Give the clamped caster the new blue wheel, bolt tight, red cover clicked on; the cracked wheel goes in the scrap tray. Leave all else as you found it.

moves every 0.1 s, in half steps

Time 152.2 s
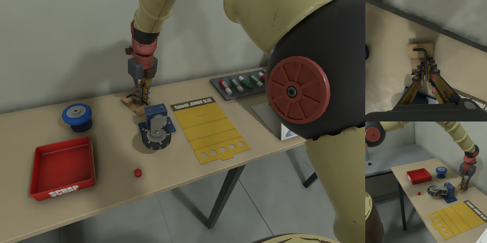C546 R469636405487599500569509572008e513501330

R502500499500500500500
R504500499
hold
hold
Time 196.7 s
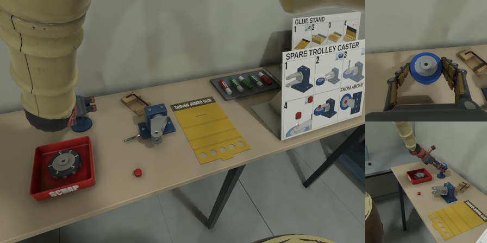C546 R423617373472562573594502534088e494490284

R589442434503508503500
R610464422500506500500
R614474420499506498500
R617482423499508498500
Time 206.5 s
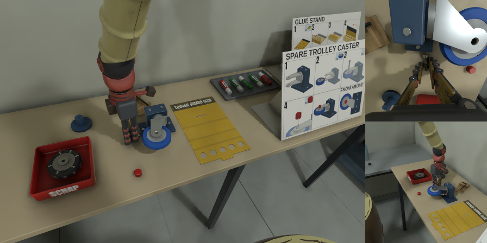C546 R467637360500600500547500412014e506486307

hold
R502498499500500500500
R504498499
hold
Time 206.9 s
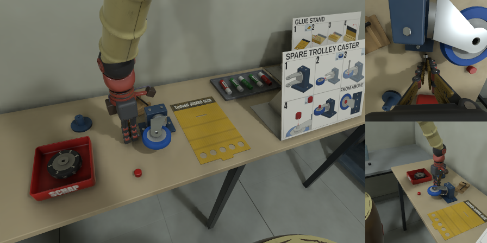C546 R466638360499600500547500412005e506486307

hold
R488494490
R472490481
R462494478
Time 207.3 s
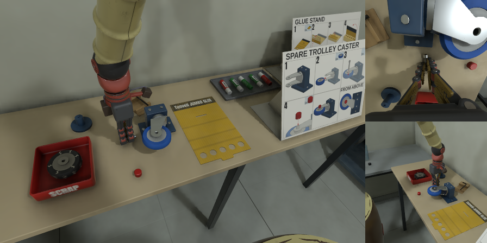C546 R464637358500600500547500412005e504486305

R470500481500500500514
R483502489
hold
hold
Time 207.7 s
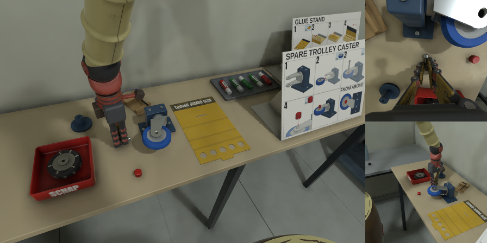C546 R459637356500600500547500412014e502487304

hold
hold
hold
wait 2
R508486497500500500504
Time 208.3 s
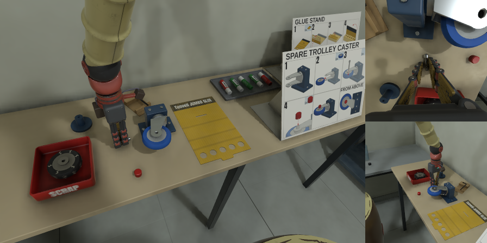C546 R459637356500600500547500412019e502487304

R511472500
R525466510
R537472519
R538482518
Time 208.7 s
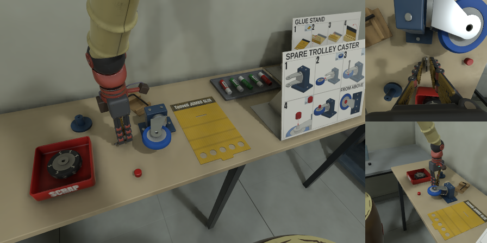C546 R462633357500600500547500412020e506483304

R528488513
R515492505
hold
hold
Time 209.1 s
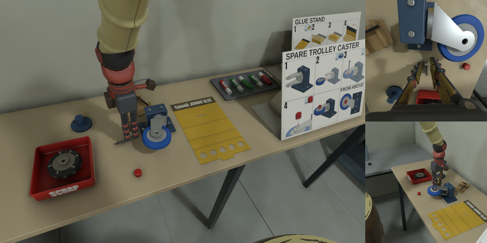C546 R467632360500600500547500412024e508482304

R502496499
hold
hold
hold
R504512499
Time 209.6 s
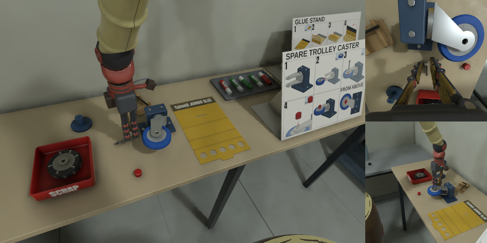C546 R467631360500600500547500412024e508482304

R504526499
R504532499
R502522499500500500476
R504510499
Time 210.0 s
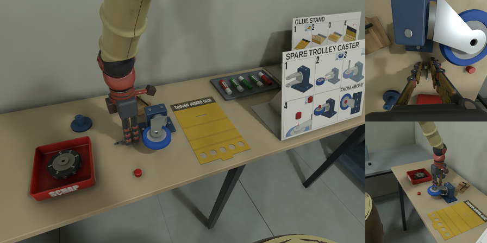C546 R467637360500600500547500412024e506486307

hold
hold
R502500499
hold
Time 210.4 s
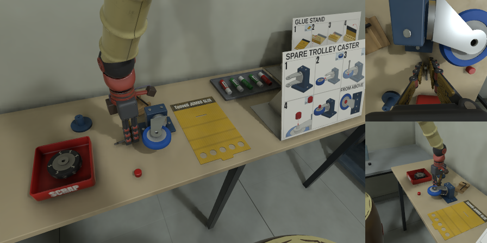C546 R467638360500600499547499412012e506486307

hold
hold
R502480499
R502454499
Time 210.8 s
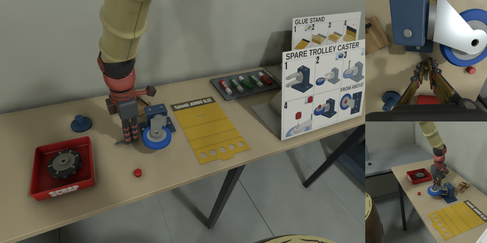C546 R467638360500600500547500412011e506486306

R502414499
R505388496502500499500
R511384494504496488500
R519400487505492473500
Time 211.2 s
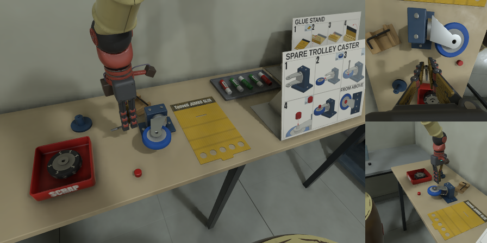C546 R468618360502600502548501412011e511474299

R524430485510490458500
R529456485516488451500
R531474485522486449500
R531480486526486450500
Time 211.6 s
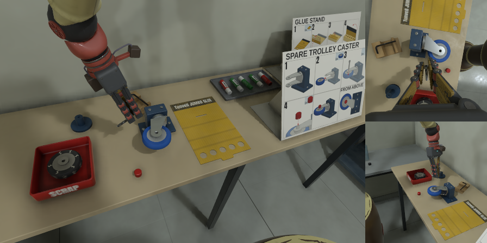C546 R472608357527596510554494416011e506471291

R529482487532484452500
R527482488535484455500
R525482487536482459500
R525484487537480461500
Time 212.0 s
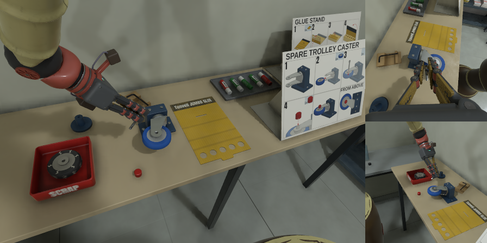C546 R478604355554575537562494421011e497475285

R526484489538476463500
R526482489538474465500
R524482489540470468500
R521482488538468471500
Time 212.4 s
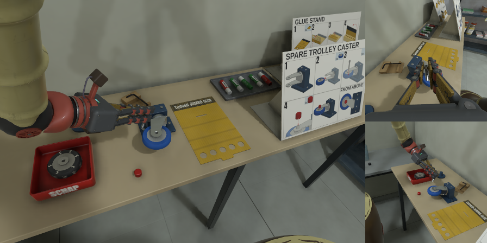C546 R482601353560548563574496432011e490480278

R521484488538466476500
R521484488537462478500
R523486487536458483500
R520490486533458486500
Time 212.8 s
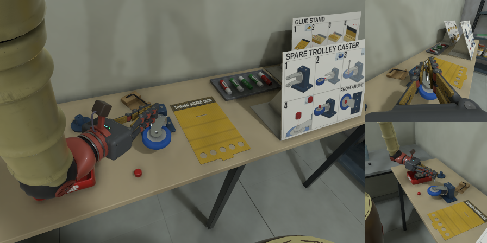C546 R486599351546521586588498453011e487485274

R519506487527460492500
R516522490518466498500
R510532492511480500500
R505530496
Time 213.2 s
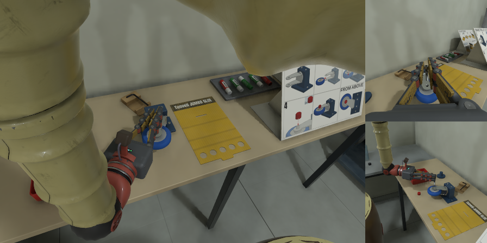C546 R489602349526507596597501474011e485494275

R501520497
hold
hold
hold
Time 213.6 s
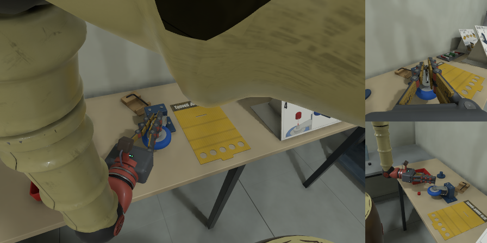C546 R489605349526507596597501474011e483497275

hold
hold
hold
R503502501499500498500
R503508503
